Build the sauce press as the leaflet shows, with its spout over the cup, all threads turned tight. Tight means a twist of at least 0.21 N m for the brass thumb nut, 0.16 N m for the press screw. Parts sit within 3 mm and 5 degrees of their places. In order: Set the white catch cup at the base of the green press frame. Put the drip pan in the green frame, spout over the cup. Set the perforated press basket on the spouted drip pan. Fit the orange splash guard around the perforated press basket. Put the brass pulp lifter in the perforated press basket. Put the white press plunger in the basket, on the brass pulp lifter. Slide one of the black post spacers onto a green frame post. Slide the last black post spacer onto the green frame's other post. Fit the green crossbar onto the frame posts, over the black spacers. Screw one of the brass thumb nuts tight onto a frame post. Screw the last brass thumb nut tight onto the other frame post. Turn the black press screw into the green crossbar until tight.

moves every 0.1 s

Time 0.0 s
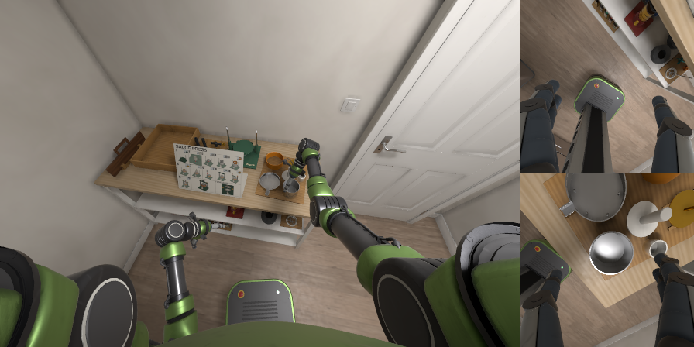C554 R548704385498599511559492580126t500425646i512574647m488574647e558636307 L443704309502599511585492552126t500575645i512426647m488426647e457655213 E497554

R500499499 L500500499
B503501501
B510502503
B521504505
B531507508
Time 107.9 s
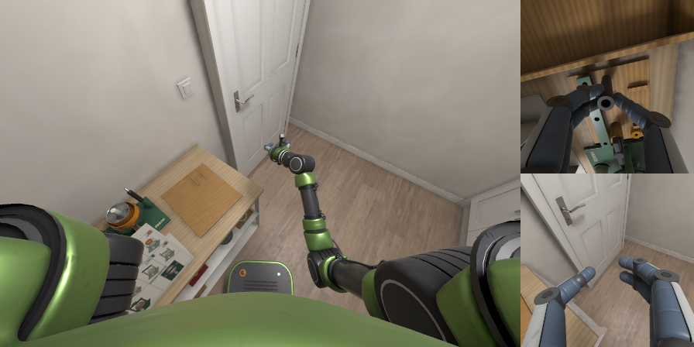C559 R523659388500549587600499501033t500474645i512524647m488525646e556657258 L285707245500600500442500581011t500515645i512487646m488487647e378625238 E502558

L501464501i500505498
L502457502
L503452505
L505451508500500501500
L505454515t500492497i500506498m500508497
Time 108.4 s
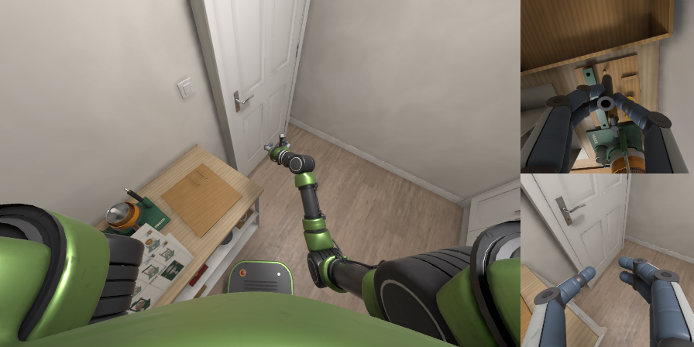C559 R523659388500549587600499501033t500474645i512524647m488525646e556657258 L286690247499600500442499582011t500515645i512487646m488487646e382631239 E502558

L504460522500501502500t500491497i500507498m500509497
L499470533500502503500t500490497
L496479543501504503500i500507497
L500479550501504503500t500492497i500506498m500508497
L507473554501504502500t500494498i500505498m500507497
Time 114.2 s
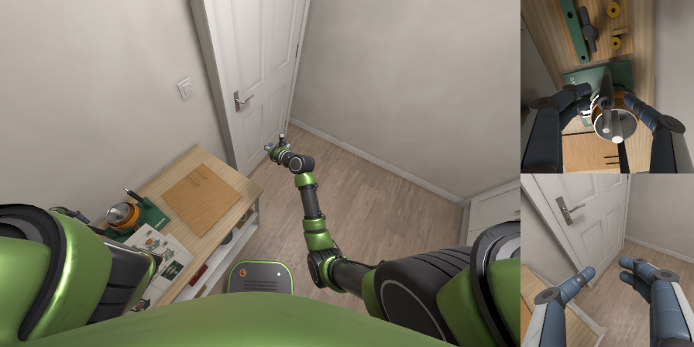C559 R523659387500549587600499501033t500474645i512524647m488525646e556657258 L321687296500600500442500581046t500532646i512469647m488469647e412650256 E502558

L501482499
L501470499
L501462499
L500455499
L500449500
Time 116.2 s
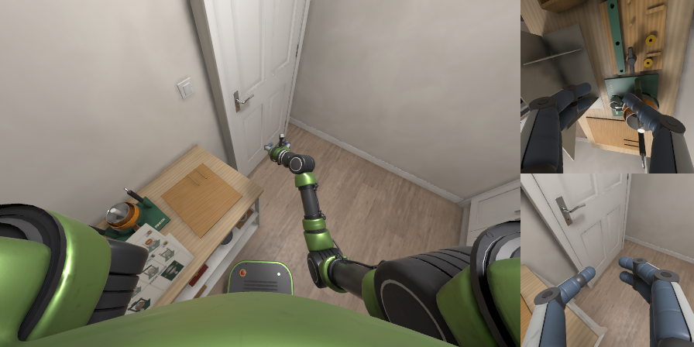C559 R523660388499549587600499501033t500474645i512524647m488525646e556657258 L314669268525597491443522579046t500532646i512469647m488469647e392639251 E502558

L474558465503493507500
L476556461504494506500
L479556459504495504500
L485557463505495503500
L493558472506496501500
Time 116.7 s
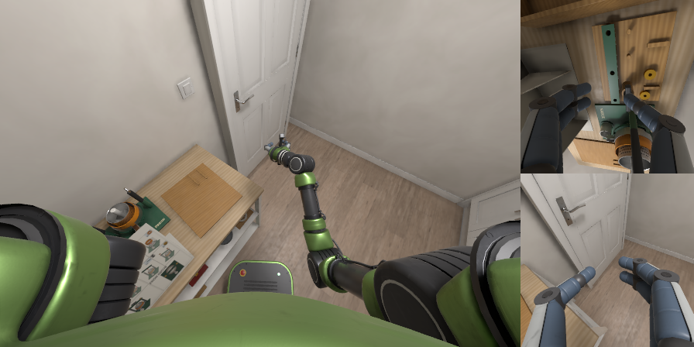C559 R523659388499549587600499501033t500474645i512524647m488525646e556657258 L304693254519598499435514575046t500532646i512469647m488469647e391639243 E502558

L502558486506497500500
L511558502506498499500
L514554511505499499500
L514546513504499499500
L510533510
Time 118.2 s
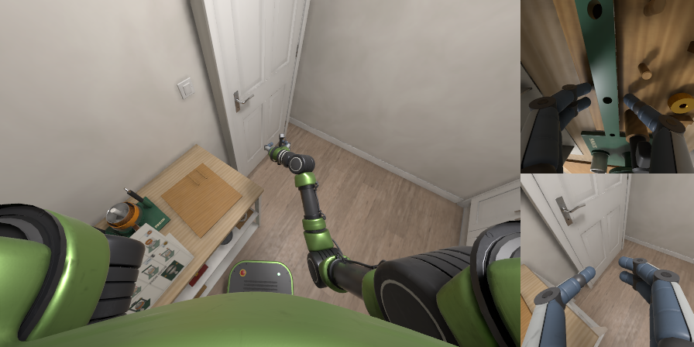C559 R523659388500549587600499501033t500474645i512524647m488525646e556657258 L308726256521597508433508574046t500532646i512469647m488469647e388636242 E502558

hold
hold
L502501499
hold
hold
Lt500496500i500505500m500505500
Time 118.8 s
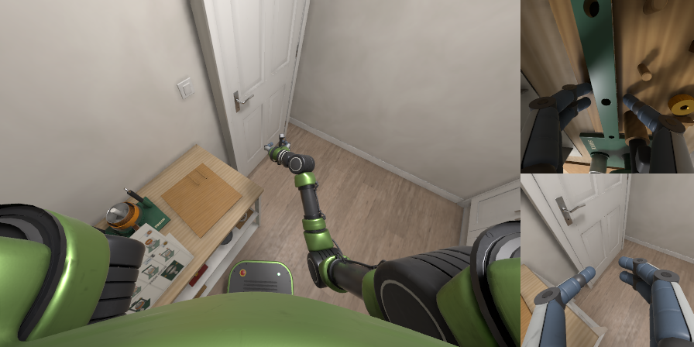C559 R522660388500549587600499501033t500474645i512524647m488525646e556657258 L308727256521597509433508574045t500531645i512469647m488469647e386635242 E502558

hold
Lt500496500i500505500m500505500
Lt500496500i500505500m500505500
Lt500496500i500501500m500505500
Lt500496500i500499500m500505500
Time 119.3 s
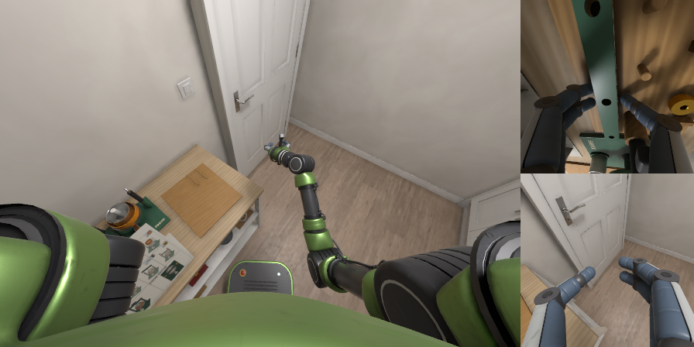C559 R523659388500549587600499501033t500474645i512524647m488525646e556657258 L308727256521597509433508574034t500527645i512474647m488477646e387635242 E502558

Lt500496500i500499500m500505500
Lt500496500m500505500
Lt500496500m500501500
Lt500496501m500499500
Lt500500501i500501500m500501500
Lt500492497i500507498m500509497
Lt500484493i500514496m500515495
Lt500478490i500518494m500519493
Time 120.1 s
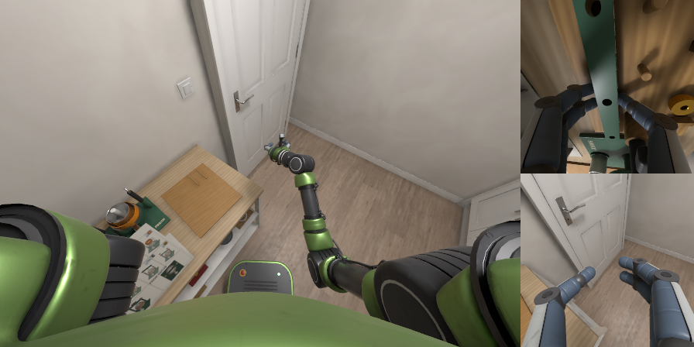C559 R523660388500549587600499501033t500474645i512524647m488525646e556657258 L308727256521597509433508574026t500522645i512476646m488481646e387635242 E502558

L502496499i500516495
L502489499i500516495m500519493
L502486499t500480492
hold
hold
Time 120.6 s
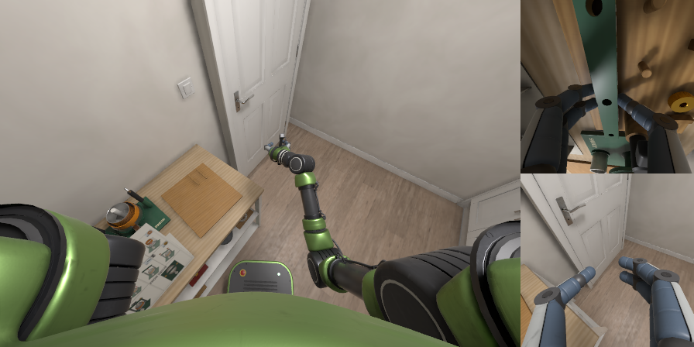C559 R523659388500549587600499501033t500474645i512524647m488525646e557657258 L309725256521597508433508574025t500521644i512477646m488481646e390637242 E502558

L500490499
L500492499
hold
hold
hold
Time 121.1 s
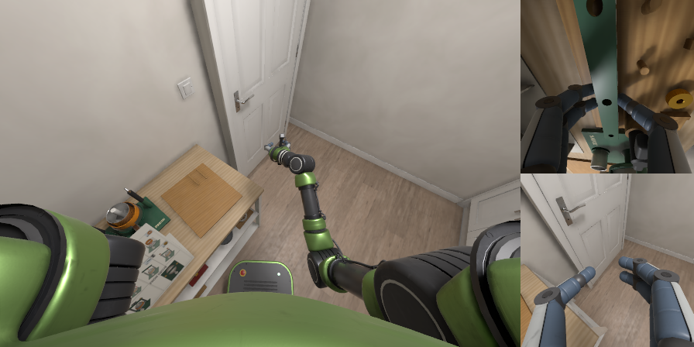C559 R523659388500549587600499501033t500474645i512524647m488525646e556657258 L309724256521597508433508574025t500521644i512477646m488481646e390637242 E502558

R502495499e500495500 L501491499e498494500
R502487499e500487500 L501483499e498486500
R502477499e500479501 L501474499e499478500
R502469498e499474502 L501466498e500474500
R502467498e499472502 L501464498e500473500
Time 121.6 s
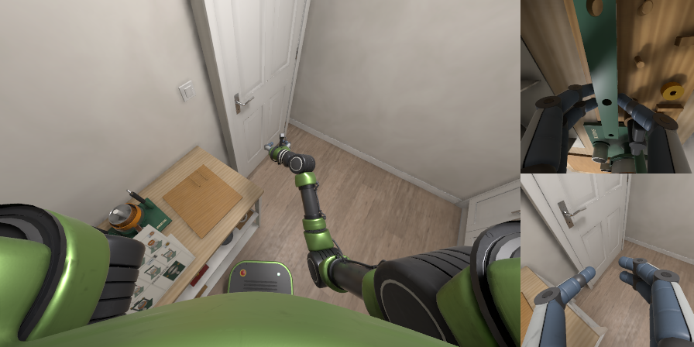C559 R523659388500549587600499501033t500474645i512524647m488525646e556657258 L309723256521597508433508574025t500521644i512477646m488481646e390638242 E502558

R501468498e499472502 L501464499e500473500
R501471499e499473501 L502468499e499472500
R501472499e500473501 L501469499e498472500
R502476499e500473500 L501473499e497470500
R502483499e500477498 L501480499e495472500
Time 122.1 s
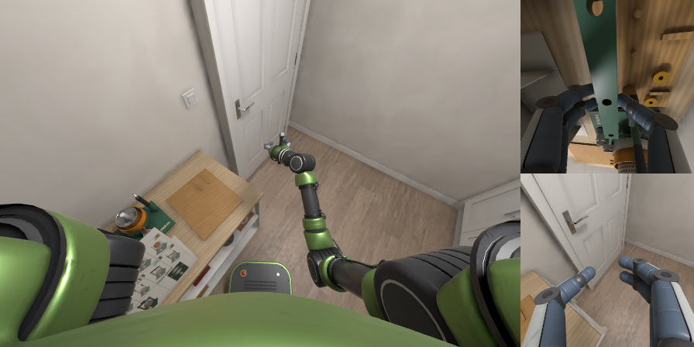C559 R523658388500549587600499501033t500474645i512524647m488525646e556657258 L309722256521597508433508574025t500521644i512477646m488481646e391638242 E502558

hold
hold
hold
hold
L506487507
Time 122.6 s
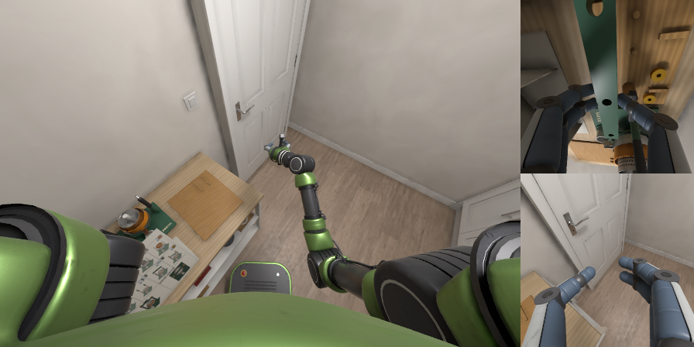C559 R523660388500549587600499501033t500474645i512524647m488525646e557657258 L309724256521597508433508574025t500521644i512477646m488481646e390637242 E502558

L511479515
L518470522
L524465526
L529459528
L532456529501500500500
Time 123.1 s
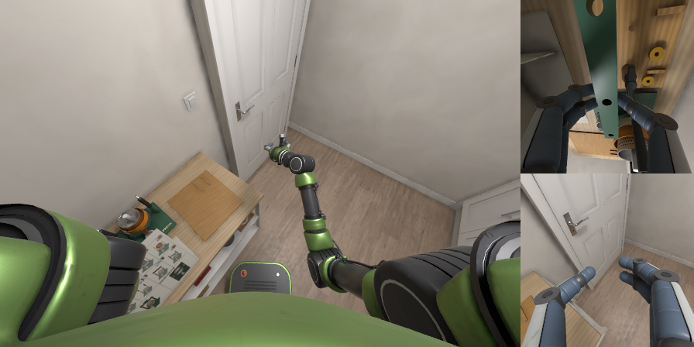C559 R523660388500549587600499501033t500474645i512524647m488525646e556657258 L315714265521597508433508574025t500521644i512477646m488481647e402645246 E502558

L533452531501499501500
L534450534
L533450539501500502500
L532452544t500481493m500520492
L528457550
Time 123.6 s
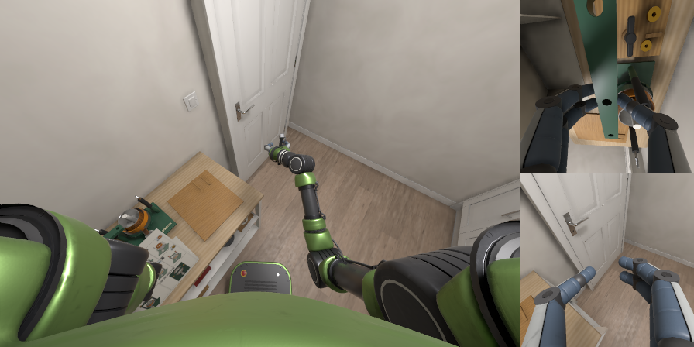C559 R523659388500549587600499501033t500474645i512524647m488525646e556657258 L328696280519598509433506574025t500521644i512477646m488481646e415652250 E502558

L523463556500500500500
L516469561500500499500
L511475563
L506482561500500498500
L504489554
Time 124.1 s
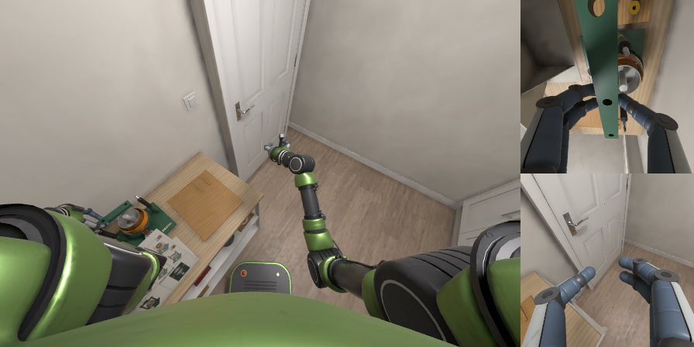C559 R523660387500549587600499501033t500474645i512524647m488525646e556657257 L335685304520598508433507574025t500522644i512478646m488482646e414651257 E502558

L503498540
L503505525501500499500
L502506511
L501502503
hold
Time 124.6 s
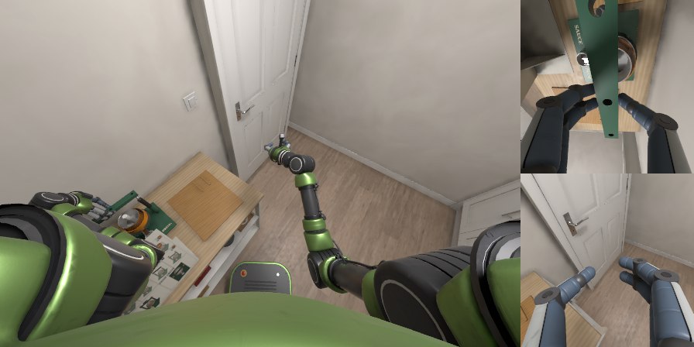C559 R523659387500549587600499501033t500474645i512524647m488525646e556657257 L335687315521597508433508574025t500522644i512478646m488482646e412649261 E502558

hold
hold
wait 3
L502495498
hold
hold
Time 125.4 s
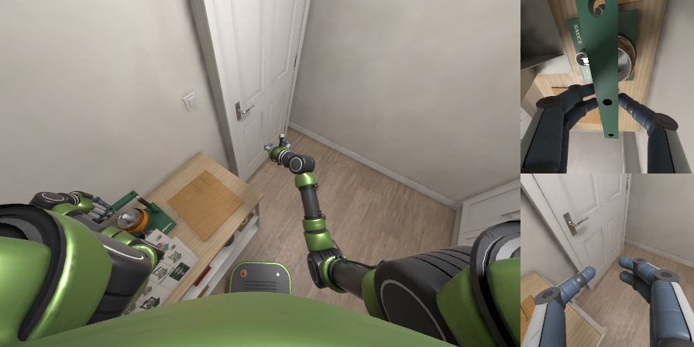C559 R523659387500549587600499501033t500474645i512524647m488525646e556657257 L335687315521597508433508574025t500522644i512478646m488482646e412649262 E502558

hold
L502497498501499500500
L502499498502499500500
L502501497503498499500
L502502497504498499500
L502506497
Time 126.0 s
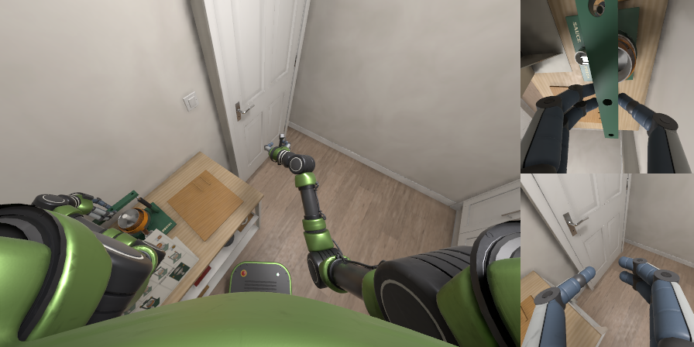C559 R523660387500549587600499501033t500474645i512524647m488525646e556657257 L335689315522597511432507573025t500522644i512478646m488482646e413650261 E502558

L502510498
L501518498
L501524498
L501523498
L501518498
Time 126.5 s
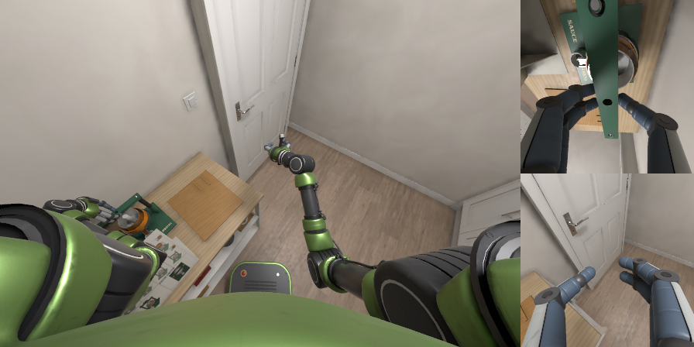C559 R523660387500549587600499501033t500474645i512524647m488525646e556657257 L336697315522597512432506573025t500522645i512478646m488482646e414650260 E502558

L502509499
L502503499
hold
hold
hold
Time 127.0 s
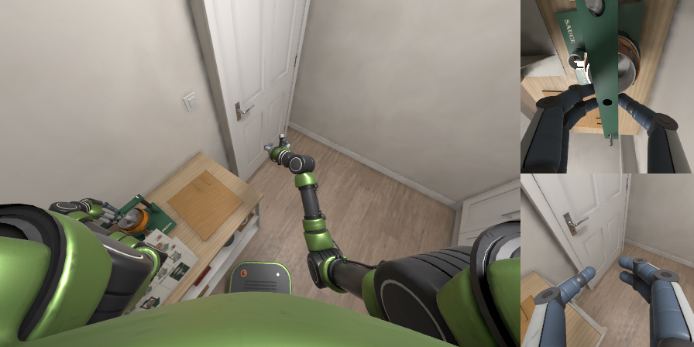C559 R523659387500549587600499501033t500474645i512524647m488525646e556657257 L336700315522597513432506573025t500522644i512478646m488482646e414651260 E502558

hold
L501500499t500490497i500508498m500510496
Lt500501500i500501500m500501500
Lt500502500i500499500m500499500
Lt500502500i500497500m500497500
Lt500503500i500496500m500496500
Lt500507500i500492500m500489500
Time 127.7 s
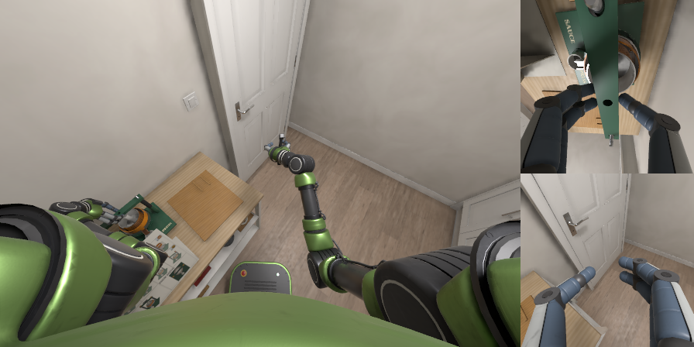C559 R523660387500549587600499501033t500474645i512524647m488525646e556657258 L335700315522597513432506573031t500525645i512475646m488479647e414651260 E502558

Lt500507500i500494500
hold
hold
Lt500501501i500499501
hold
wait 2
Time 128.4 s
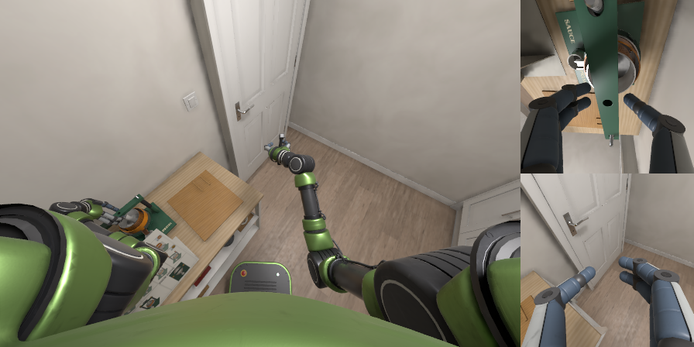C559 R523660387500549587600499501033t500474645i512524647m488525646e556657258 L335700315522597513432506573046t500532646i512469647m488469647e414651260 E502558

L500498499
L500492498
L501482498
L500474495500502501500
L497472489500506502500
L493476481500511503500
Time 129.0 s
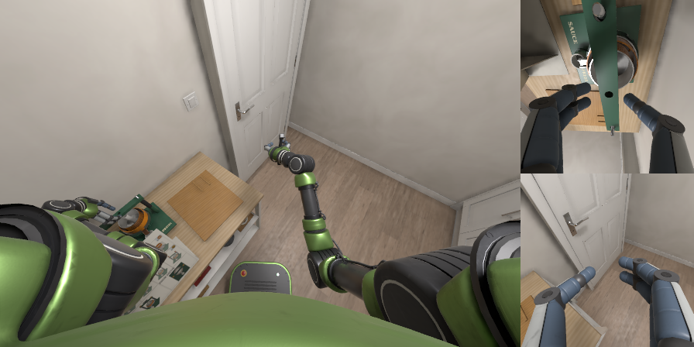C559 R523660387500549587600499501033t500474645i512524647m488525646e556657257 L335694314521597512433505574046t500532646i512469647m488469647e414650260 E502558

L488481474500516504500
L485485470501520505500
L482489468501522506500
L480492470501523506500
L479496473500523506500
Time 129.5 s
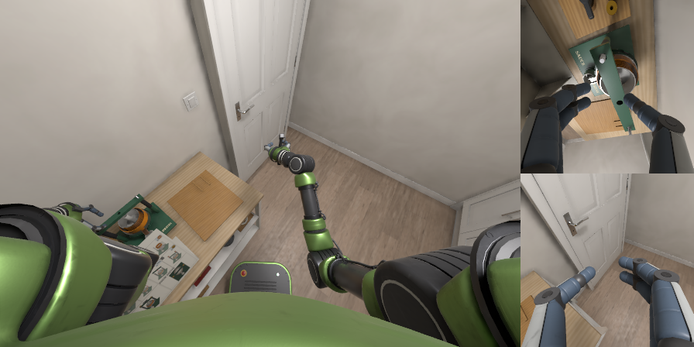C559 R523659387500549587600499501033t500474645i512524647m488525646e556657258 L328688303517598508455501589046t500532646i512469647m488469647e408648257 E502558

L478499478500523506500
L477503482500523506500
L475506486501523507500
L475510490501523507500
L475513493500523507500
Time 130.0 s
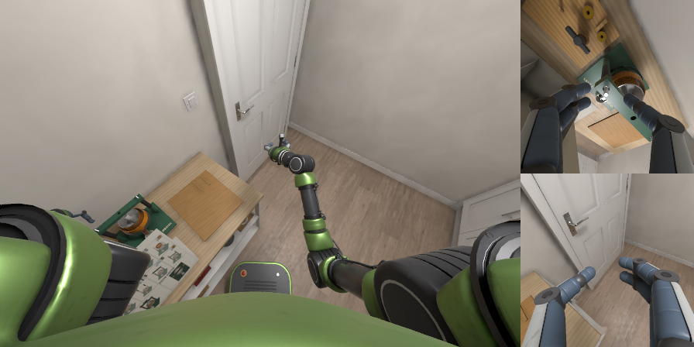C559 R523660388500549587600499501033t500474645i512524647m488525646e556657258 L318690296510599504486498599046t500532646i512469647m488469647e399643256 E502558

L476515495500523506500
L478517494500523506500
L480518493500523507500
L482519490500523507500
L483519488500522507500
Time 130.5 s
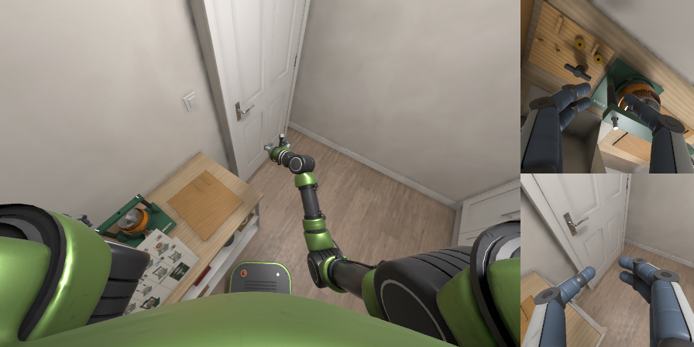C559 R523659388500549587600499501033t500474645i512524647m488525646e556657258 L309698294502600501519498598046t500532646i512469647m488469647e389636257 E502558

L485519486501522507500
L487517486501520507500
L491513488501516506500
hold
hold
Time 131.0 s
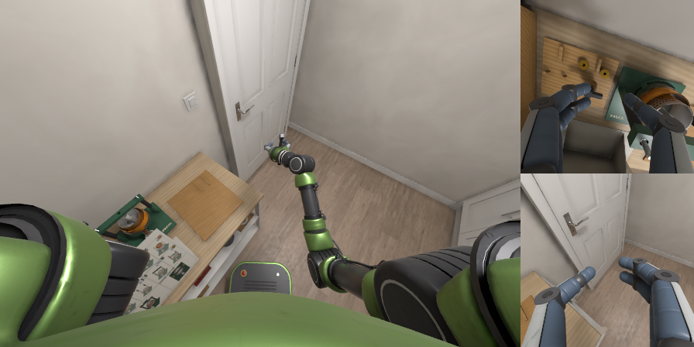C559 R523659388500549587600499501033t500474645i512524647m488525646e556657258 L303705289494600503543500590046t500532646i512469647m488469647e382630257 E502558

L501500498500502500500
hold
hold
hold
L501499499
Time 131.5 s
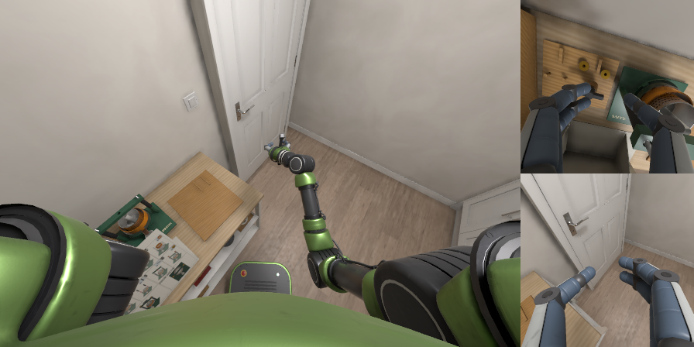C559 R523659388500549587600499501033t500474645i512524647m488525646e556657258 L303705289494600503545500589046t500532646i512469647m488469647e381629257 E502558

R501503498e500504501 L501502499e500503500
R501509498e500510501 L501508499e500510500
R501517499e500518501 L501517499e500518500
R501525499e500524501 L501524499e499523500
R501532499e500527500 L501531499e498525501
